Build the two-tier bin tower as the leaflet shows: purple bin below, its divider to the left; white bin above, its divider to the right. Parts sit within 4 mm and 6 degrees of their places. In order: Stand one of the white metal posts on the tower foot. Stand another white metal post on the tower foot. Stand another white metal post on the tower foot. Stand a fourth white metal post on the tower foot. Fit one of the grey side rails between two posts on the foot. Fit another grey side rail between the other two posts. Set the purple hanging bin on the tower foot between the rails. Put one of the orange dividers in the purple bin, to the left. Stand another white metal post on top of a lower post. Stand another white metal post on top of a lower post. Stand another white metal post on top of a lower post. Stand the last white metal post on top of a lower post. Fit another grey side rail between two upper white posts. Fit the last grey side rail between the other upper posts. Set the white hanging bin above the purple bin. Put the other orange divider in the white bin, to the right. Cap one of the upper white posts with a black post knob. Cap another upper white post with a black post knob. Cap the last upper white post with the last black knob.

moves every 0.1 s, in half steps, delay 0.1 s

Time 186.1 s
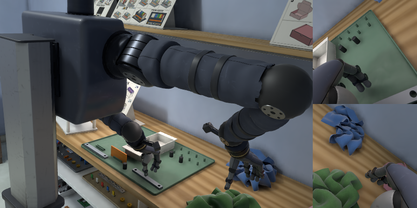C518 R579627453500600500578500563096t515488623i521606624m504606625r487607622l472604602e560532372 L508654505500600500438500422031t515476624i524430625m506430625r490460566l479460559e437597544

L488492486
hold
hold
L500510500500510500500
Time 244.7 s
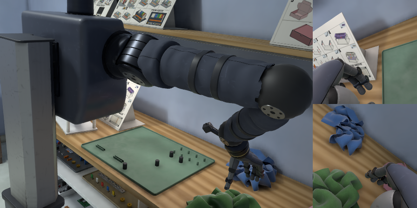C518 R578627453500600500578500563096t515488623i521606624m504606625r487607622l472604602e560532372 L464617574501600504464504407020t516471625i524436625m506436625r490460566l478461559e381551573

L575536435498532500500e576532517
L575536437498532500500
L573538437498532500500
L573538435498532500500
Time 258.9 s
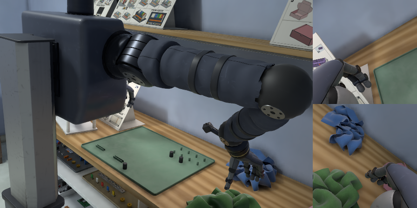C518 R579627453500600500578500563096t515488623i521606624m504606625r487607622l472604602e560532372 L478623596501600500439501421030t515475624i524431625m507431625r490460566l478461559e386552575

L581528437500528500500
L581528437500528500500e572528507
L581530435500528500500e574524505
L583528435500528500500e576526501
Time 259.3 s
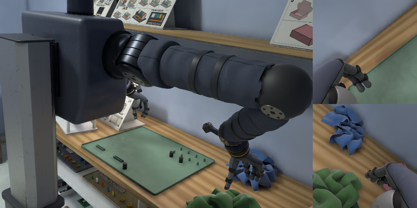C518 R578627453500600500578500563096t515488623i521606624m504606625r487607622l472604602e560532372 L496630582500600500423500436030t515475624i524431625m507431625r490460566l478461559e402559577

L581528437500528500500e578526495
L581528437500528500500e578524491
L581528435500528500500e580522487
L581530435500528500500e582522483
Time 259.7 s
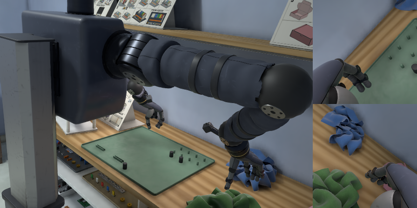C518 R579627453500600500578500563096t515488623i521606624m504606625r487607622l472604602e560532372 L514636568500600500411500454030t515475624i524431625m507431625r490460566l478461559e419564575

L581528437500528498500e582518479
L569532445500524498500
L552538459500518500500
L528534478500512500500
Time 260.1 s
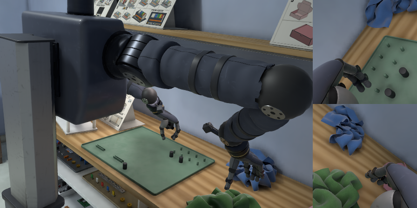C518 R579627453500600500578500563096t515488623i521606624m504606625r487607622l472604602e560532372 L530643555500600500404500471030t515475624i524431625m507431625r490460566l478461559e435568570

L510516492
hold
L498498500
hold
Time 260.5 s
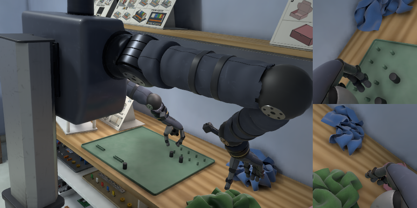C518 R578627453500600500578500563096t515488623i521606624m504606625r487607622l472604602e560532372 L532647553500600500403500475030t515475624i524431625m507431625r490460566l478461559e436569569

L498516500
L496542498
L496554496
L498548498
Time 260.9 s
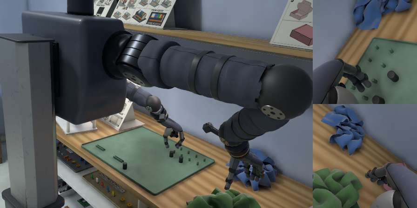C518 R579627453500600500578500563096t515488623i521606624m504606625r487607622l472604602e560532372 L532652553500600500403500475030t515475624i524431625m507431625r490460566l478461559e437573566

L498530500
L500512500
hold
hold
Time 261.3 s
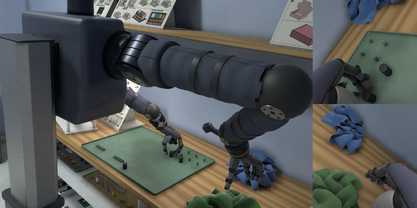C518 R579627453500600500578500563096t515488623i521606624m504606625r487607622l472604602e560532372 L532658553500600500403500475030t515475624i524431625m507431625r490460566l478461559e437576565

Li500499500
Lt500492500i500508500m500508500
Lt500489500i500510500m500511500
Li500511500m500510500
Lt501496499i499501500m500501500
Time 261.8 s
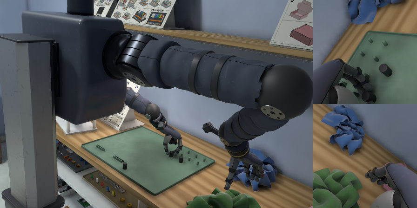C518 R579627453500600500578500563096t515488623i521606624m504606625r487607622l472604602e560532372 L532658553500600500403500475013t515467624i524440625m507439625r490460566l478461559e437576565

Lt501488495i499504498m499504497r500500498l501500498
Lt502479491i498508496m499509495r500500497
Lt502479492i498510496m499511495l501500497
Lt502480492i498511496r500500497
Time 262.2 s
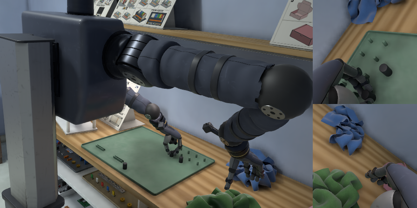C518 R579627453500600500578500563096t515488623i521606624m504606625r487607622l472604602e560532372 L532658553500600500403500475009t515464623i524439624m506440624r490460563l479460557e437576565

Lt501484494i498509497m500509496r500500497l501500498
Ll501500498
L496482504500498500500r500500497l500500498e496488508
L490458508500492500500t501484494i499509497l500500498e484478518
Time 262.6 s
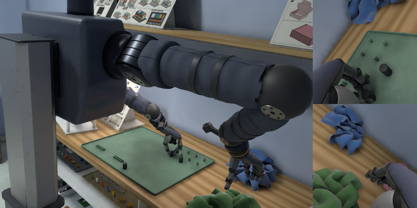C518 R579627453500600500578500563096t515488623i521606624m504606625r487607622l472604602e560532372 L531656553500600500403500474010t515464623i523439624m506440624r490460560l479460555e437575565

L468448524500486498500r500499497l500500498e462474528
L442454549500480498500
L425460565500478500500t501481493i498510497m499510496r500499498l500499498
L419466567500478500500t501479491i498511496m499511495r500499498
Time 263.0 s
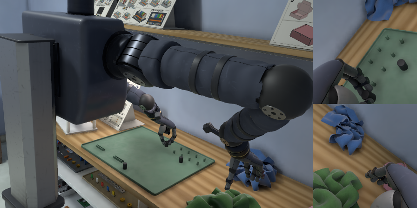C518 R579627453500600500578500563096t515488623i521606624m504606625r487607622l472604602e560532372 L521646562501600500408501461009t515464623i524440625m506440624r490459558l479460553e424570572

L419468567500478500500t502476490i498513495m499513494
L421470567500476500500t502477490r500499499l500499499e422470517
L423468567500476500500t502476490r499498499e426466513
L421468567500478500500t502477490e426468507
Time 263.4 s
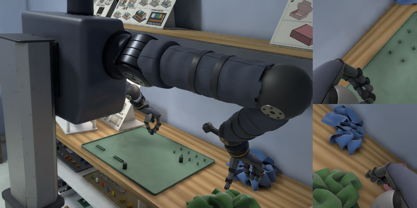C518 R579627453500600500578500563096t515488623i521606624m504606625r487607622l472604602e560532372 L503639577502600501416502446008t515463623i524441624m506440624r490458556l478459551e406564575

L419468567502478500500t501485495i498508498m500509497e426468503
L419468569502476500500t500486496i498507498e428468499
L421466569500476500500t500487496e432468495
L421468567500476500500e436466493
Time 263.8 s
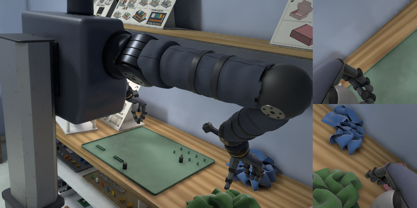C518 R578627453500600500578500563096t515488623i521606624m504606625r487607622l472604602e560532372 L486632592502600502427502432009t514464624i524441625m506440625r490457556l478459551e390557575

L423468567500478500500t500488496i498506498m500507497e440466491
L421468565500478500500t500489496i499505498e442468487
L421466567500476500500e446468485
L421468567502476500500t500490496m500506497e452468484
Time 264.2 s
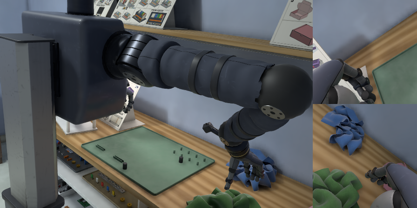C518 R579627453500600500578500563096t515488623i521606624m504606625r487607622l472604602e560532372 L468625606502600502440503420009t514465624i524441625m506440625r490457556l478459551e377549572

L421468569502476500500
L421468567500478500500
L421468567500478500500t501487496m500507497
L421468567502476500500t501486495i498506498
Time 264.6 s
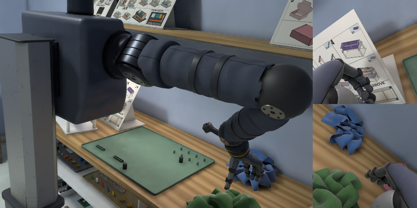C518 R578627453500600500578500563096t515488623i521606624m504606625r487607622l472604602e560532372 L451618621502600503455503411009t514465623i524441624m506440625r490457556l478459551e368544568

L421468567502476500500t501485495m500508496
L421468567502476500500
L421468567502476500500
L421466567500476500500
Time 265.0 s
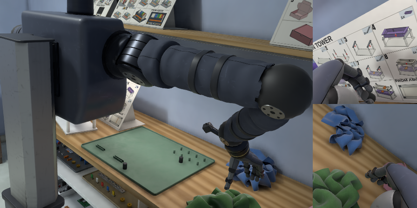C518 R578627453500600500578500563096t515488623i521606624m504606625r487607622l472604602e560532372 L434611636502600505472505404009t514465623i523441625m506440624r490457556l478459551e363540565

L419466567500476500500
L421468569502478500500
L421468567502478502500
L421468567502476502500
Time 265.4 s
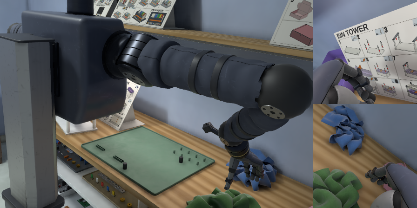C518 R578627453500600500578500563096t515488623i521606624m504606625r487607622l472604602e560532372 L416604650501600505489505401009t514465623i523441625m506440624r490457556l478459551e361539564

L423468567502476500500
L423468567502478500500e514492512
L435480555502480500500
L454498538502486500500t500483494i499508497m500509496
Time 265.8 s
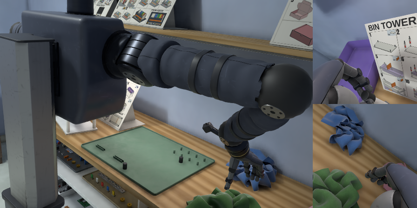C518 R578627453500600500578500563096t515488623i521606624m504606625r487607622l472604602e560531372 L400598664500600506505506400009t514465623i523441625m506440624r490457556l478459551e364538566

L474508520500492502500t501480493i498510497m500510496
L490504508t500486496i499507498m500508497
hold
Lt500487495
